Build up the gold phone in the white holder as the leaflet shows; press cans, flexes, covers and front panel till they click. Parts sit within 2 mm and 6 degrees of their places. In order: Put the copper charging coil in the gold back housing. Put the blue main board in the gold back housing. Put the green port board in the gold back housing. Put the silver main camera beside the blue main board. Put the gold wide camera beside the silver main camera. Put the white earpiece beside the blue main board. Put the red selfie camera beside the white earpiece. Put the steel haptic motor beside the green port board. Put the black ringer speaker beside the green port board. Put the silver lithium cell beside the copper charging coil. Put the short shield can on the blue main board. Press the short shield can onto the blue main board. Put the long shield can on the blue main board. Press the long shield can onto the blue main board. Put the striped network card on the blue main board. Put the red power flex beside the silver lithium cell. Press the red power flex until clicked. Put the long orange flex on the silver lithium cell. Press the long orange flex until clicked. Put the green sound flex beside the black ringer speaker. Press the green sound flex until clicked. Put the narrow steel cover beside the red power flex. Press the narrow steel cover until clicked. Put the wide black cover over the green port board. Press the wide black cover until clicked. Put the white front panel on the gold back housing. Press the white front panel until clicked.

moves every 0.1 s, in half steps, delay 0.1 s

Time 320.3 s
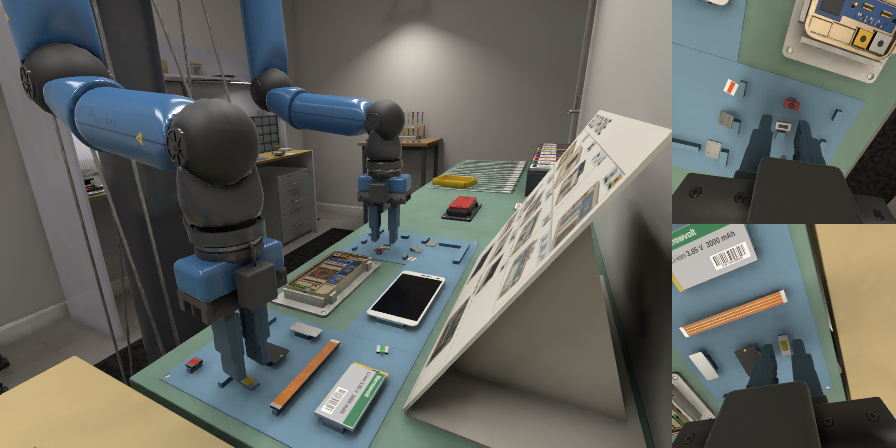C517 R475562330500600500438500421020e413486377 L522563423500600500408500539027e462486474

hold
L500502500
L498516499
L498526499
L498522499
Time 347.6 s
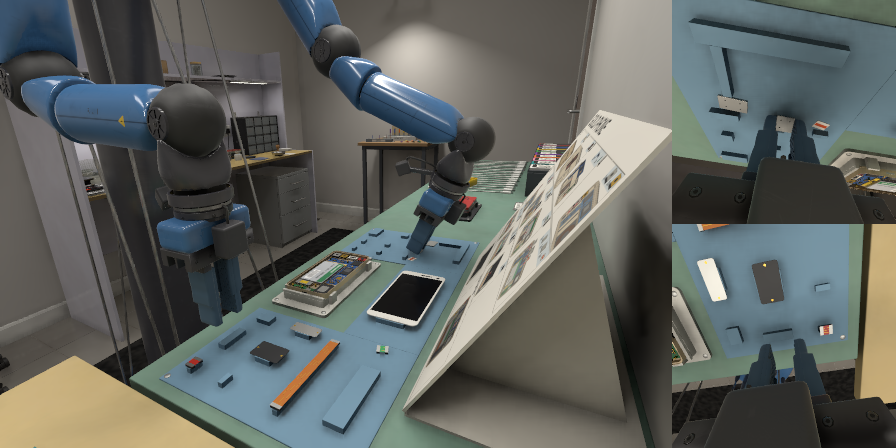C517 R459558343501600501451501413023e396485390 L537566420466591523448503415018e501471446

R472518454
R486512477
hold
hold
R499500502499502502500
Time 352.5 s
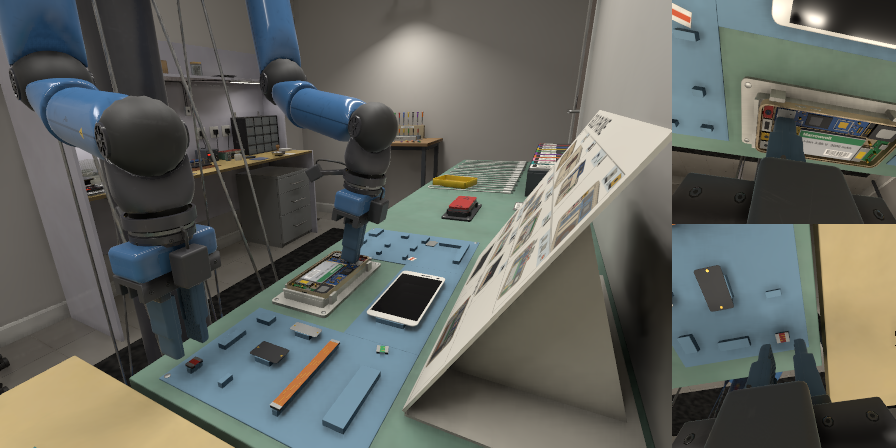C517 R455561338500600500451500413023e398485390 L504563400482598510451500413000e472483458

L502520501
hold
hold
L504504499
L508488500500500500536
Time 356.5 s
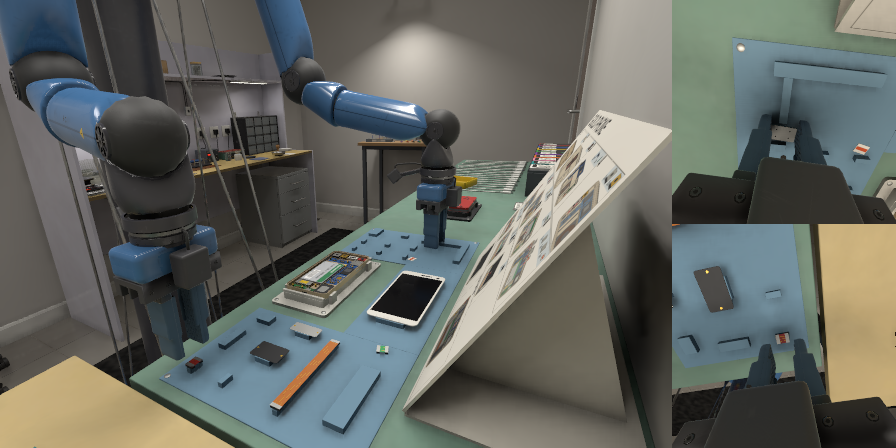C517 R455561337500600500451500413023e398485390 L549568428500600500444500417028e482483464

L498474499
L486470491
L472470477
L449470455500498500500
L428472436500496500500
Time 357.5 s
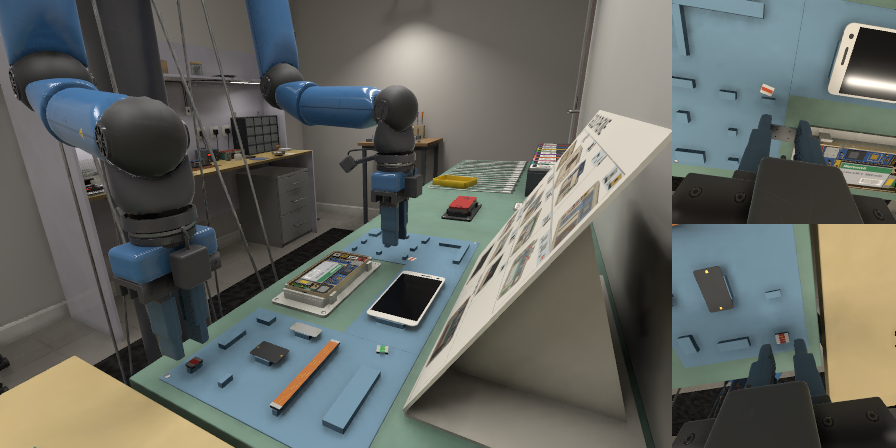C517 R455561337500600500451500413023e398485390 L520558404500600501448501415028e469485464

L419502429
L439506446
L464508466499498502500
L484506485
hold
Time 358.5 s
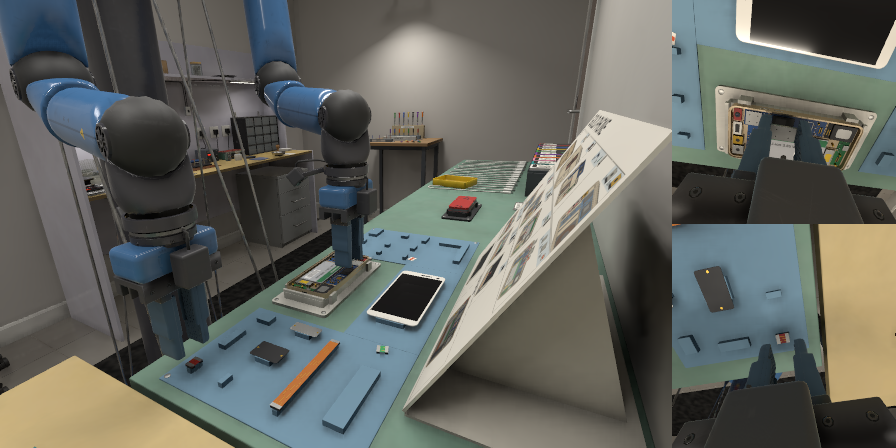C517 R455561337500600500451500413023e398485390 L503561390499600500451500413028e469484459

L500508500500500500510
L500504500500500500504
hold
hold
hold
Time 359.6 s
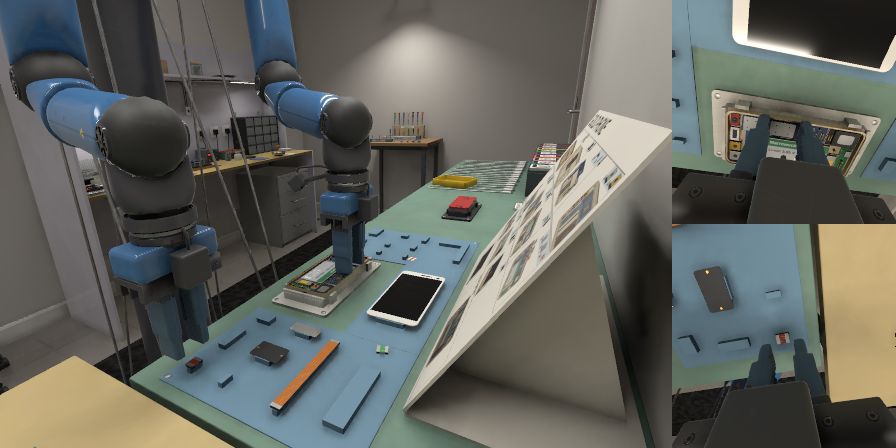C517 R455561337500600500451500413023e398485390 L503561390499600500451500413032e469484459

L484496510511500520500
L484500510512500522500
L485502508512500522500
L490504505509500513500
L495504503
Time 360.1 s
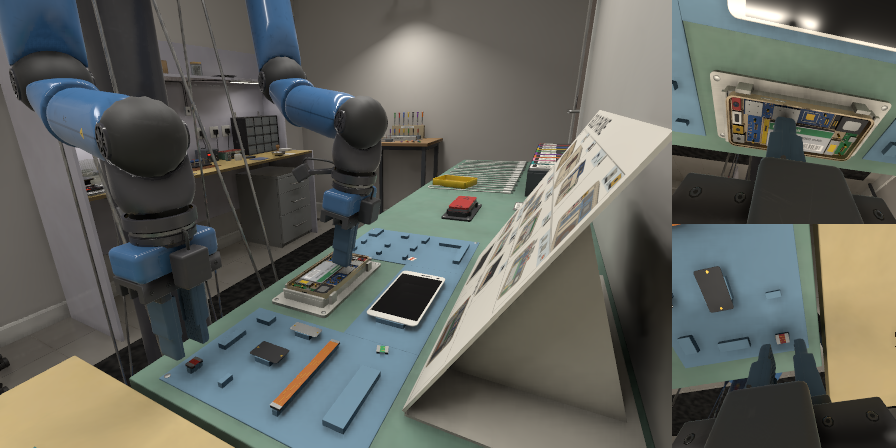C517 R456561337500600500451500413023e398485390 L500561392482598510451500413000e473483454

L498504501
L500504500
L500504500
L500506500
L500510500
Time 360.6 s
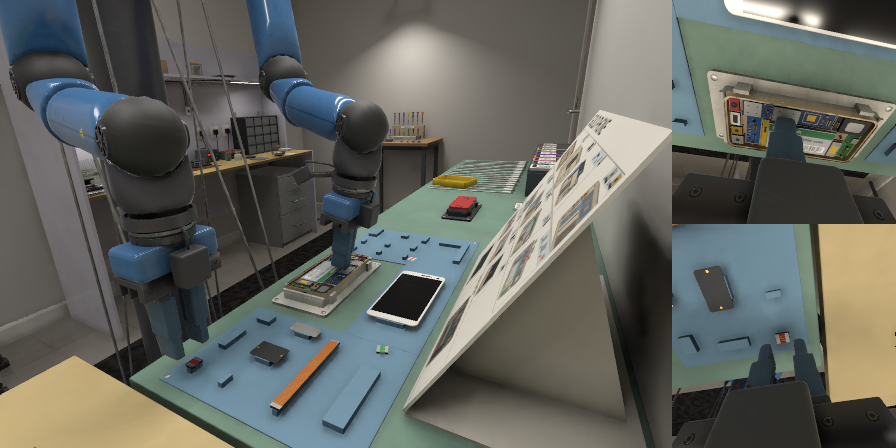C517 R455561337500600500451500413023e398485390 L499563392482598510451500413000e473483453

L500512500
L500518500
L500520500
L500520500
L500520500501500502500
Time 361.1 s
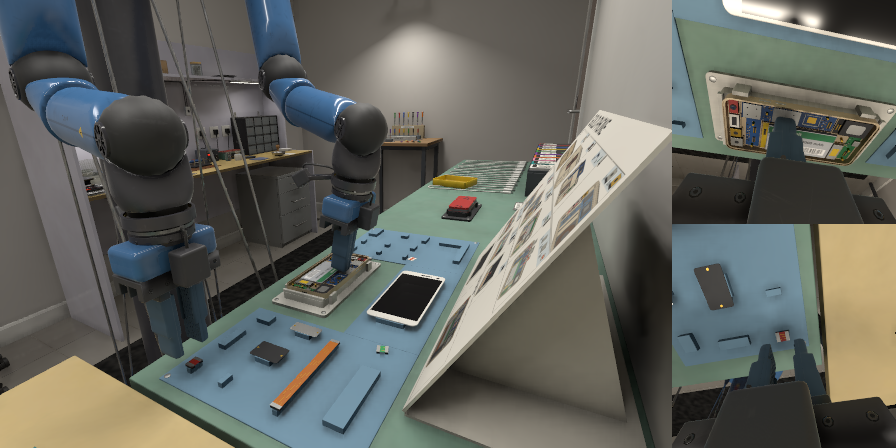C517 R455561338500600500451500413023e398485390 L499563392483598510451500413000e473482453

hold
hold
L504504499
L509488499500500500522
L518474503498502499500
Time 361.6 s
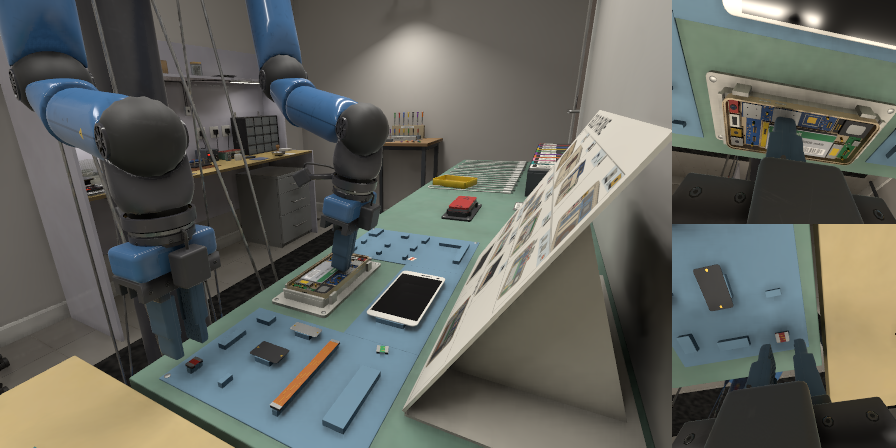C517 R455561337500600500451500413023e398485390 L501561392482598510451500413000e473483453

L529470513497506497500
L552478529494512494500
L573488541490516491500
L588498548491518487500
L594506548491520487500
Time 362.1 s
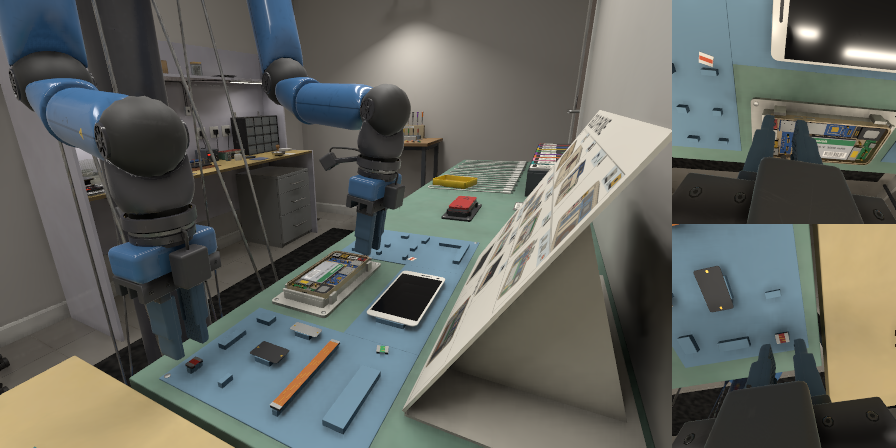C517 R455561338500600500451500413023e398485390 L519557401491599505439498420022e474483458

L595514546491520487500
L585520543493518488500
L561522531495514488500
L538520520496508493500
L518512510499504496500
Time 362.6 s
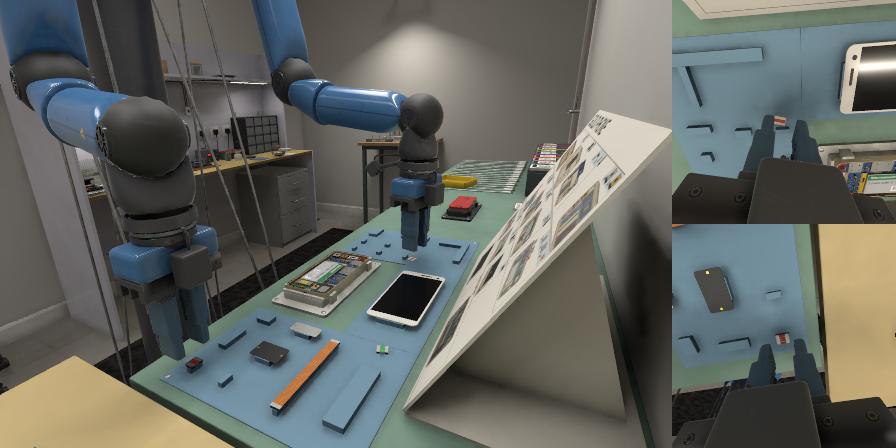C517 R456561337500600500451500413023e398485390 L536562410499600500430499429022e478483460

hold
hold
L498504499500500500478
L498508499
L500510500
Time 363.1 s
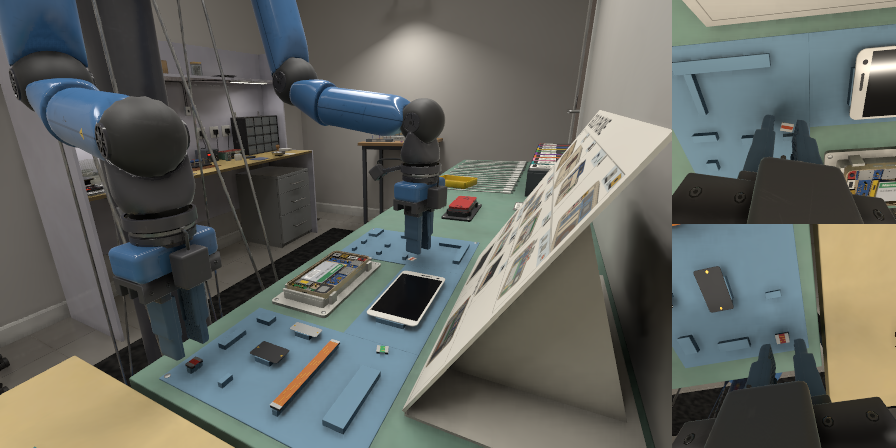C517 R455561337500600500451500413023e398485390 L536564410500600500429500429022e478483460

L499512502
L498514501
L498514499
L500510500
L500508500
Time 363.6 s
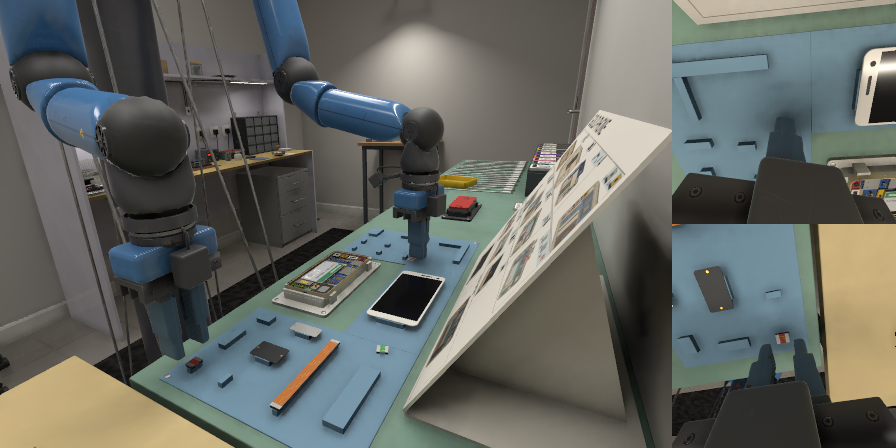C517 R455561337500600500451500413023e398485390 L536567410500600500429500429000e479483459

L500510500
L498512501
L498510499500492500500
L499510498500486500500
L497510495500488500500
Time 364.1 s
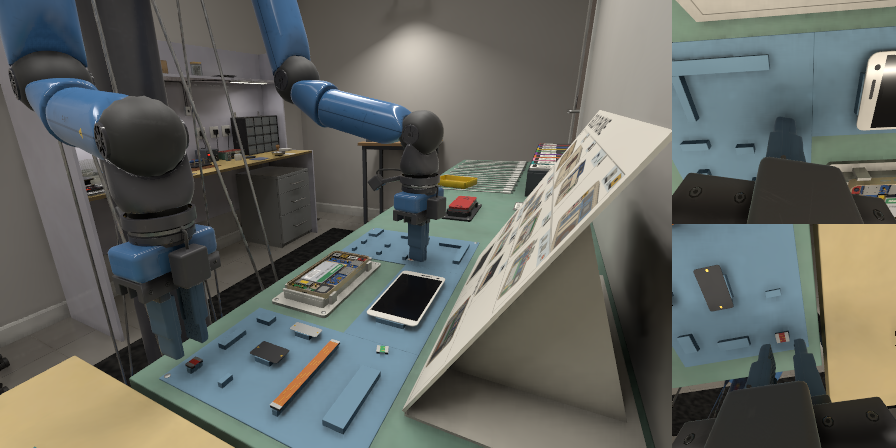C517 R455561338500600500451500413023e398485390 L536568410500600500434500425000e480482459

L496510493500492500500
L493510489499494502500
L493510489498494501500
L492510491498494499500
L490510491500496500500
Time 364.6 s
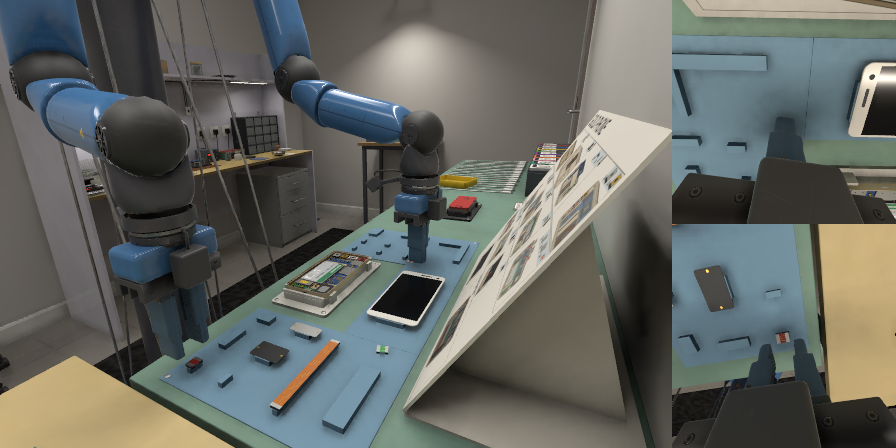C517 R455561338500600500451500413023e398485390 L535568408500600500438500422000e480482458

L490510491500496500500
L490510491499496502500
L490510491499494502500
L490510491
L490510491500496500500
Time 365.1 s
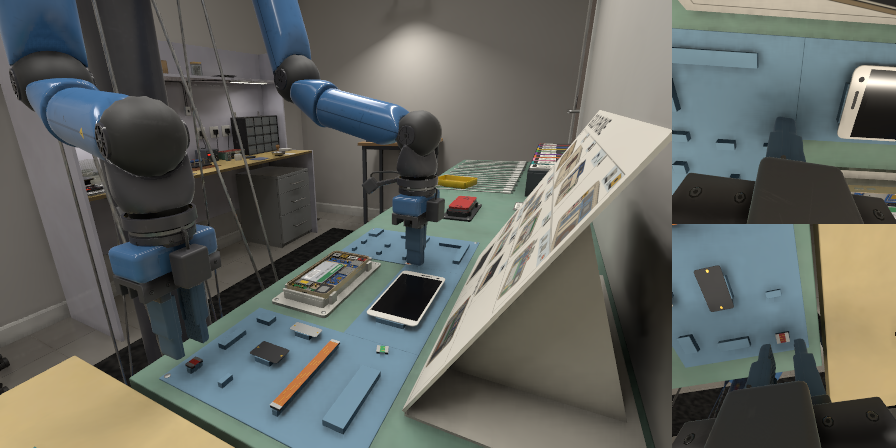C517 R455561338500600500451500413023e398485390 L534568406500600500441500419000e480482457

L489510488498494499500
L489510488498494501500
L490510491499496502500
L490510491499496502500
L490510491500496500500
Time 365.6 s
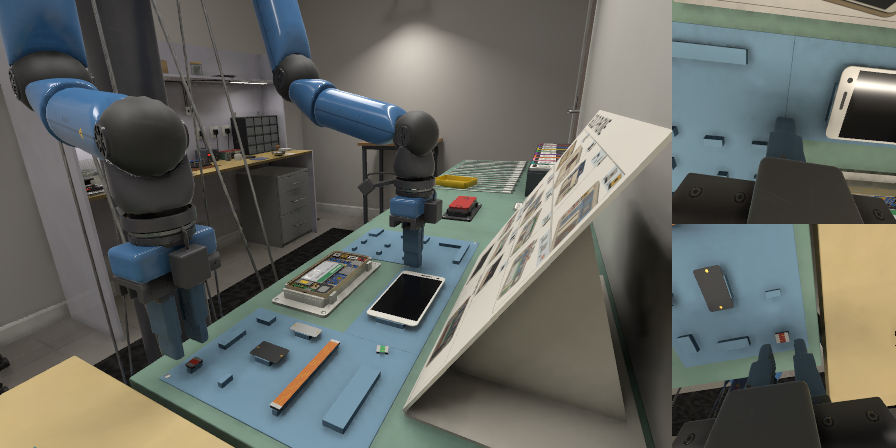C517 R455561337500600500451500413023e398485390 L532568403500600500445500417000e480482456

L490510493500494500500
L492510493
L492510493499496502500
L490510491499494502500
L490510491
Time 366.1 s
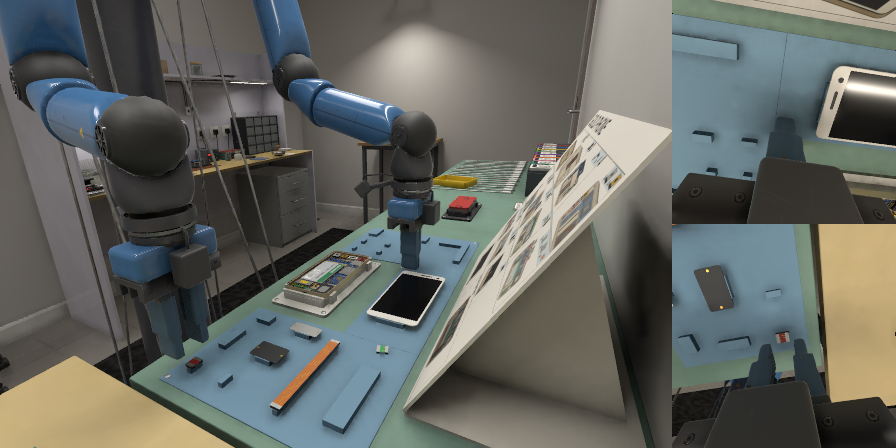C517 R455561338500600500451500413023e398485390 L531568401500600500449500414000e480482455

L490510491498496499500
L492510493498496499500
hold
hold
hold
L495510496499506502500
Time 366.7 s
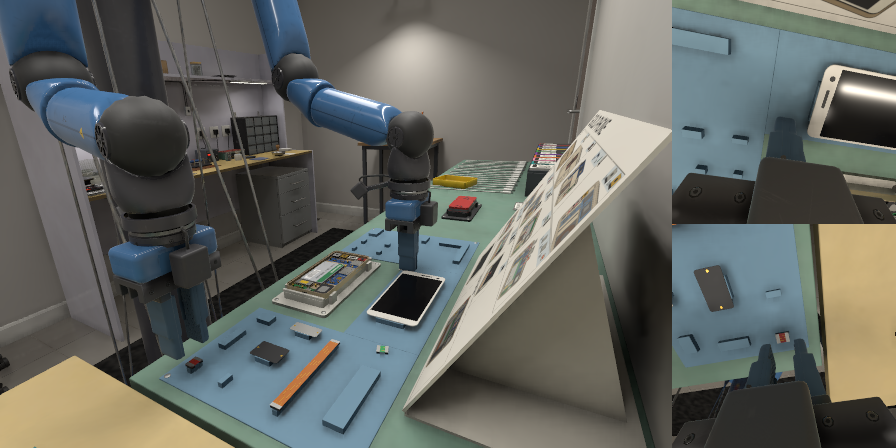C517 R455561338500600500451500413023e398485390 L530568399501600500451500413000e479482455

L494510494499512502500
L494510494500512500500
L493510496500510500500
L494510498500508500500
hold
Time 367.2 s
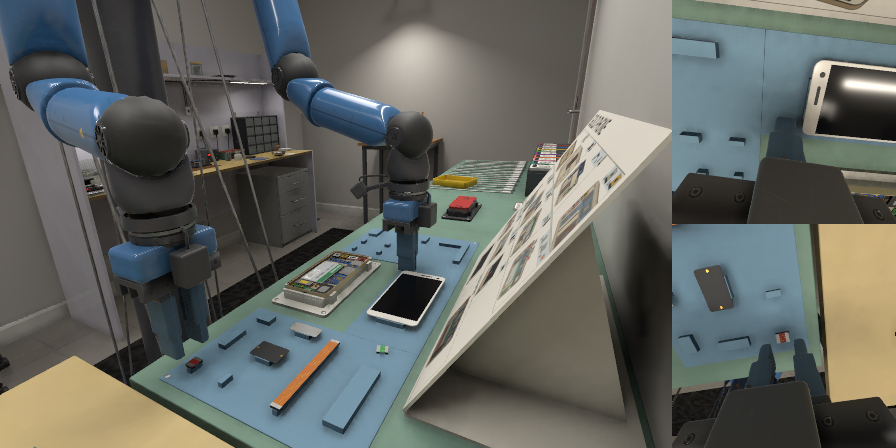C517 R455561338500600500451500413023e398485390 L529568398500600500443500418000e479482454

hold
L496490501499500502500
L496470501499498502520
L491462503500494500500
L479472513500490500500
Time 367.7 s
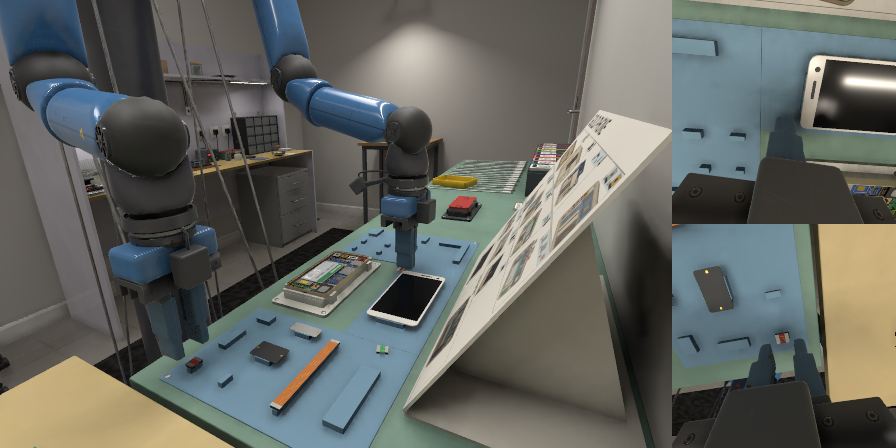C517 R456561337500600500451500413023e398485390 L528564398500600500443500418000e477483457

L474494515500488500500
L474512515500488500500
L487512509500492500500
hold
hold
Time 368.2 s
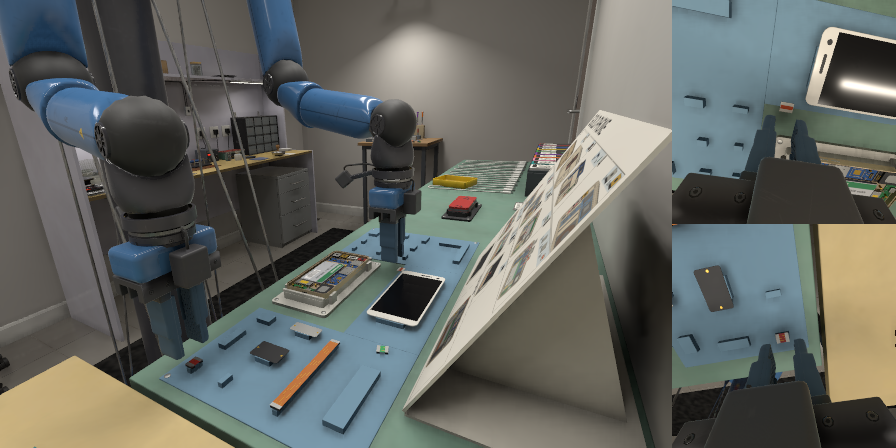C517 R455561337500600500451500413023e398485390 L523563401500600500451500413020e473484460

hold
L498516499
L498528499
L498524499
L500514500
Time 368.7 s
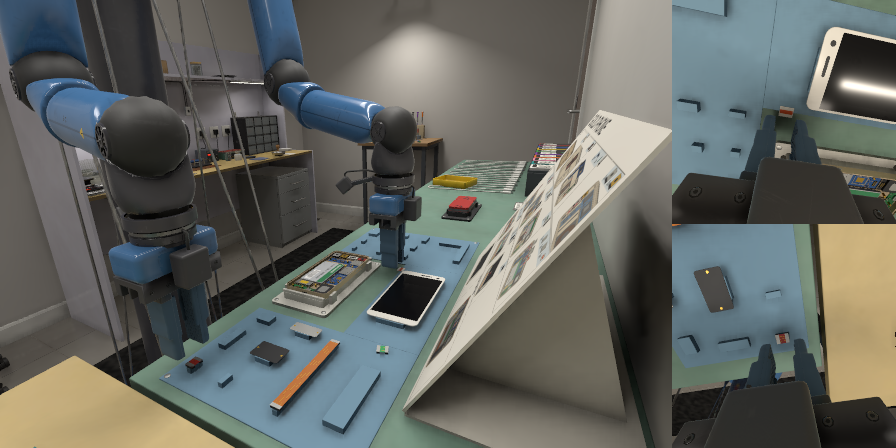C517 R455561337500600500451500413023e398485390 L523568401500600500451500413020e474484459

hold
hold
L500500500500500500492
hold
hold
hold
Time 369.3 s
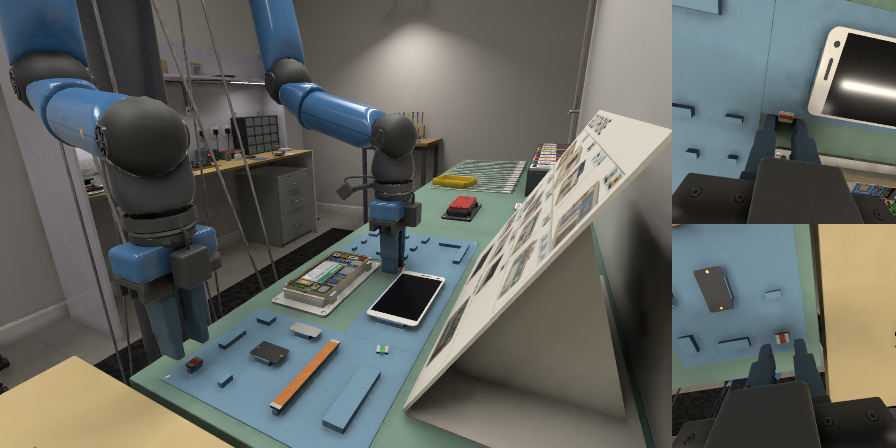C517 R455561337500600500451500413023e398485390 L523569401500600500451500413018e474483459

hold
hold
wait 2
L498486501
L496474499
L488470492504500507500
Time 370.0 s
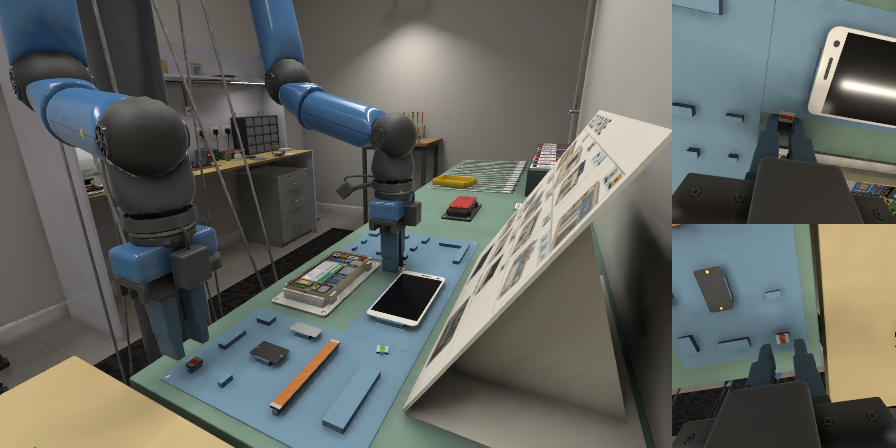C517 R456561337500600500451500413023e398485390 L523567401500600500451500413015e474484460

L472470483508500515500
L443470468515500527500
L420472454521500540500
L410474447524500545500
L411480448524500543500
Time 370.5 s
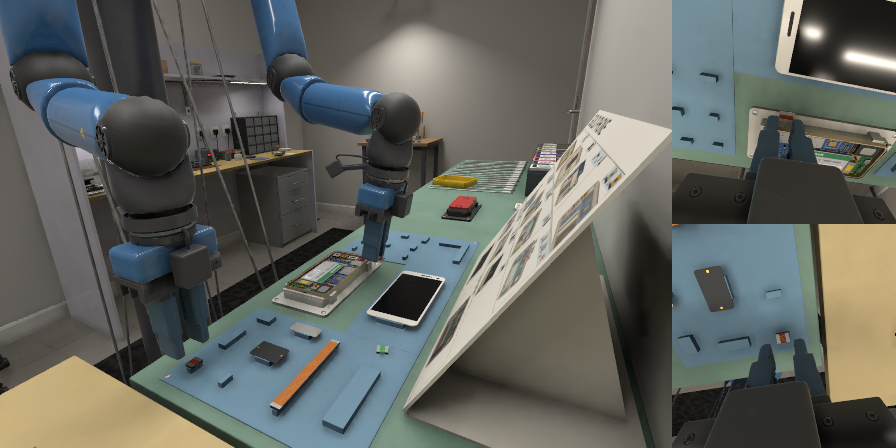C517 R455561337500600500451500413023e398485390 L506558392473595515451500413015e480479447

L432494462519500533500
L457508476512500522500
L480508492505500512500
L494502498
hold
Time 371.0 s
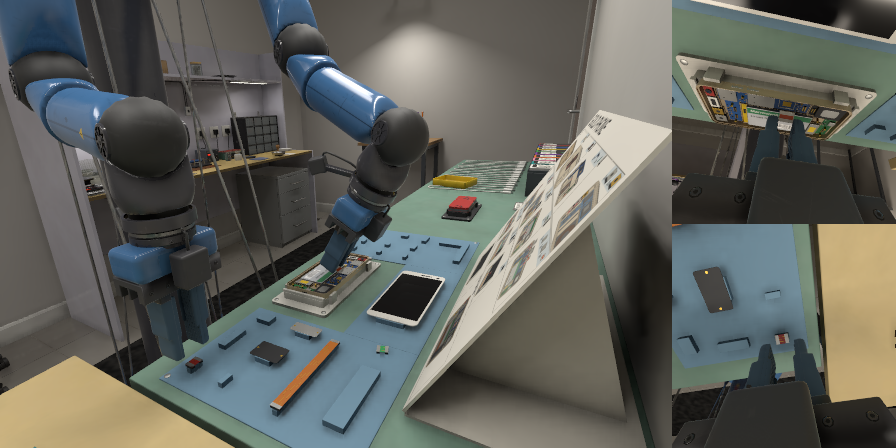C517 R456561337500600500451500413023e398485390 L496559386456587525451500413015e485472434

hold
L500508500
L500516500
L502514499
L502508499500500500505
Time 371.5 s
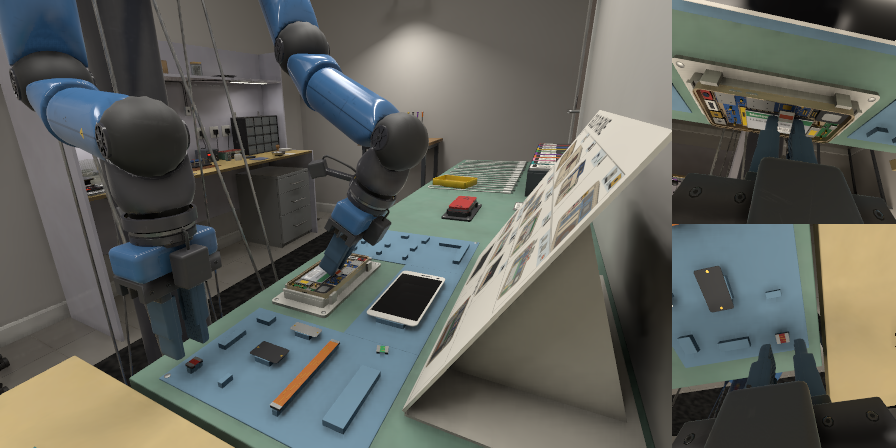C517 R455561337500600500451500413023e398485390 L496561386456586525451500413015e486471432

hold
hold
hold
hold
L500500500
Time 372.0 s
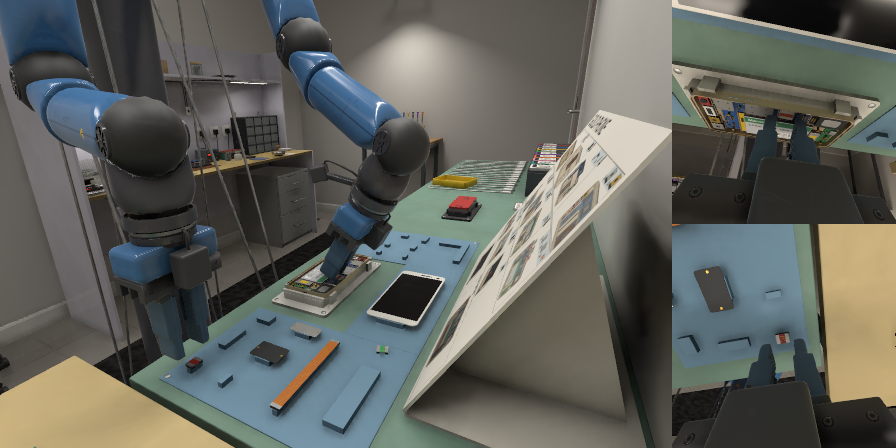C517 R455561337500600500451500413023e398485390 L496562386456587525451500413020e486471431

hold
hold
R502514501 L505490497
R502528501 L509482499500500500540
R500524500 L512478510499500498500
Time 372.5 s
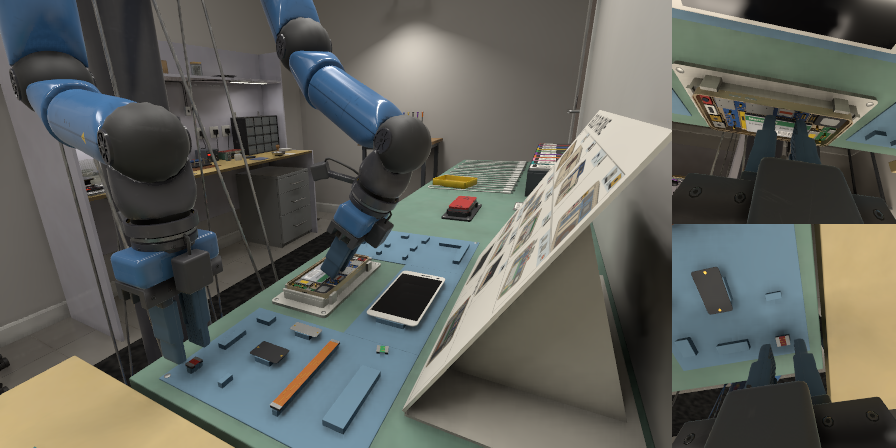C517 R456564337500600500451500413023e399485389 L497560386456587524451500413020e487471432

R500512500500500500488 L515476526496500493500
R500504500 L527484554493500488500
L540494579491500483500
L546500594489500480500
L549502599490500478500
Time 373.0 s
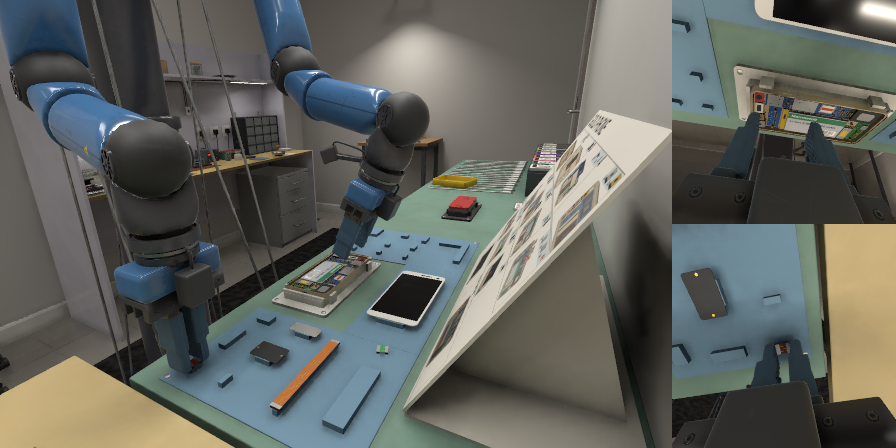C517 R456566337500600500451500413015e399485389 L506556401468593517451499413060e478482453

L553502600488500478500
R500500500500500500496 L553502600488500478500
L551498599488500478500
R500500500 L551494599491500476500
L550494597491500476500
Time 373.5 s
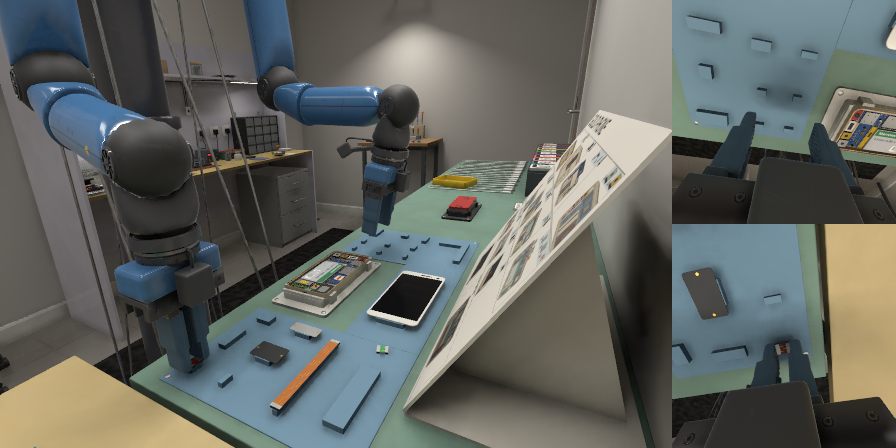C517 R456566337500600500451500413014e399485389 L522555431490599505451499413060e464486472

L546494587490500478500
L534496565494500486500
L522496538497500491500
L511498518
hold
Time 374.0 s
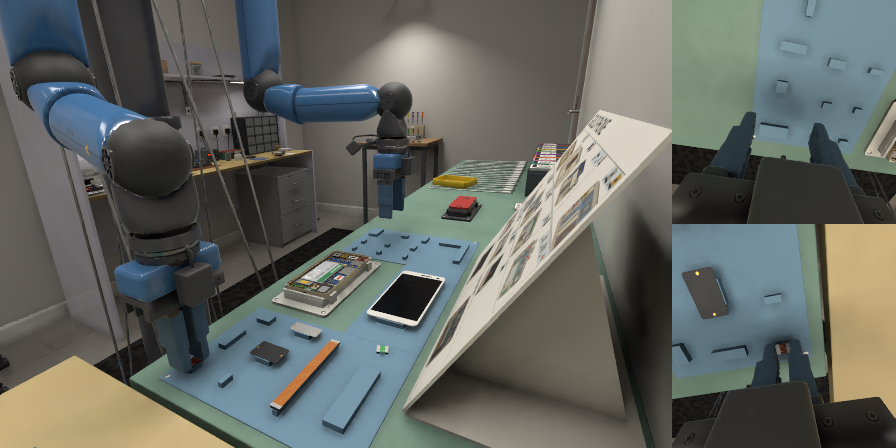C517 R456566338500600500451500413014e399485389 L528554443499600499451499413060e457486477

hold
hold
R500486500
R501474502
R509470513
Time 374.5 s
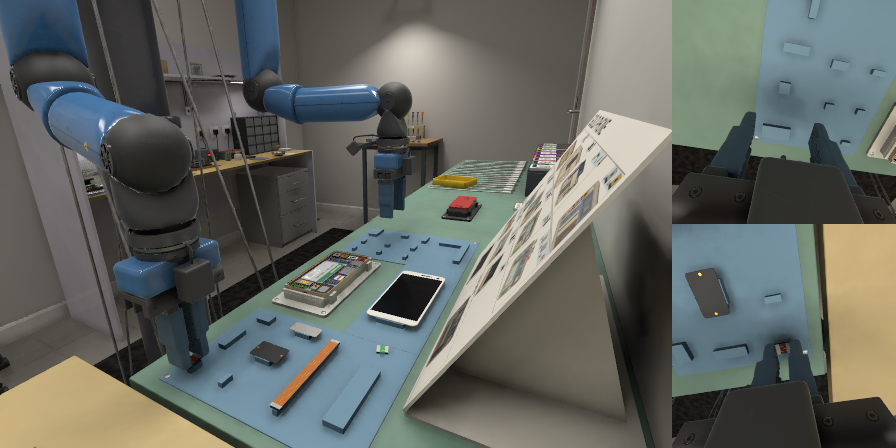C517 R456562338500600500451500413014e398485390 L528554443500600500451500413060e457486477

R520472531
R539478558
R554482584
R564490599
R570498605
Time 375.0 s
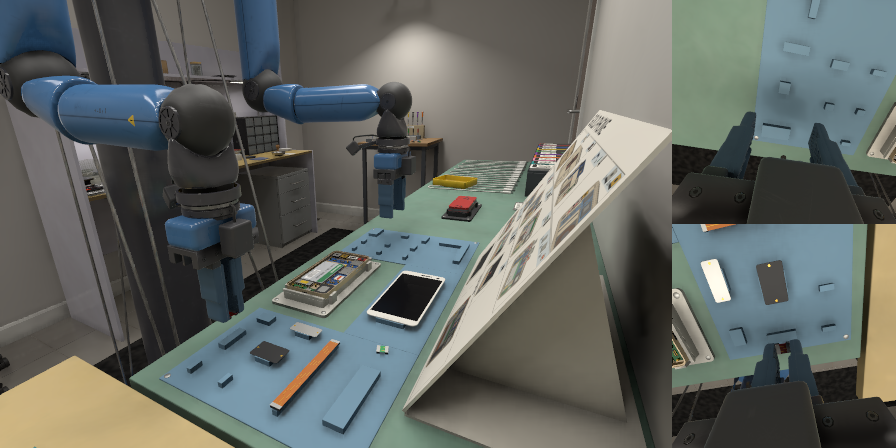C517 R470558358499600499451499413014e395485386 L528554443500600500451500413060e457486477

R571500608 L500500500
R571500608
R571500608
R571500608
R569500603
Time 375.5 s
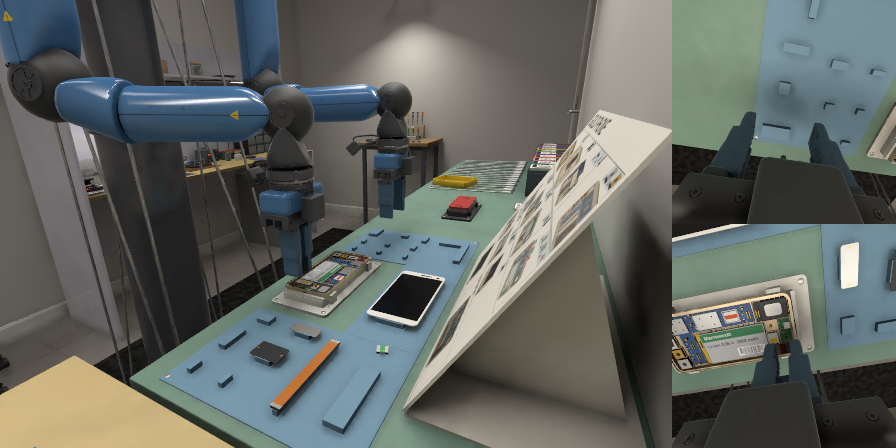C517 R489558387500600499451499413014e409486381 L528554443500600500451500413060e457486477

R564500593
R546506569
R529514542
R513510519
R503502505
